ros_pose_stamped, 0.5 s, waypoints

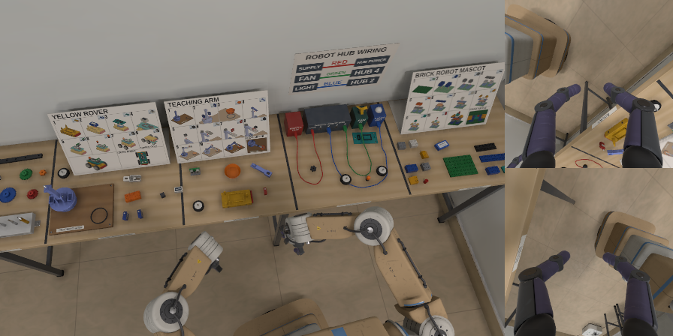R 421 -112 115, -1 0 -100, -97 -26 1, 51, tips 0 -38 146, 0 30 146. L 463 188 135, 0 0 -100, 88 47 0, 35, tips 0 31 146, 0 -21 147. Base. Camera 194 143 1437, 39 -17 -91, -38 -93 1
right_pose: {position: {x: 0.4209, y: -0.1123, z: 0.1151}, orientation: {x: 0.793, y: -0.609, z: -0.004, w: 0.002}}
right_gripper: {position: 0.0512}
right_thumb: {thumb_x: 0.0000, thumb_y: -0.0379, thumb_z: 0.1460}
right_index: {index_x: 0.0000, index_y: 0.0299, index_z: 0.1465}
left_pose: {position: {x: 0.4634, y: 0.1882, z: 0.1353}, orientation: {x: -0.516, y: -0.857, z: 0.001, w: 0.002}}
left_gripper: {position: 0.0354}
left_thumb: {thumb_x: 0.0000, thumb_y: 0.0314, thumb_z: 0.1462}
left_index: {index_x: 0.0000, index_y: -0.0206, index_z: 0.1468}
base: {forward: 0.0000, left: 0.0000, turn_left: 0.000}

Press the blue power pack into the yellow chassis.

right_pose: {position: {x: 0.4369, y: -0.1137, z: 0.0881}, orientation: {x: 0.846, y: -0.533, z: 0.000, w: 0.000}}
right_gripper: {position: 0.0456}
right_thumb: {thumb_x: 0.0000, thumb_y: -0.0312, thumb_z: 0.1463}
right_index: {index_x: 0.0000, index_y: 0.0310, index_z: 0.1469}
left_pose: {position: {x: 0.4708, y: 0.1900, z: 0.1258}, orientation: {x: -0.475, y: -0.880, z: -0.003, w: -0.002}}
left_gripper: {position: 0.0024}
left_thumb: {thumb_x: 0.0000, thumb_y: 0.0169, thumb_z: 0.1451}
left_index: {index_x: 0.0000, index_y: -0.0118, index_z: 0.1446}
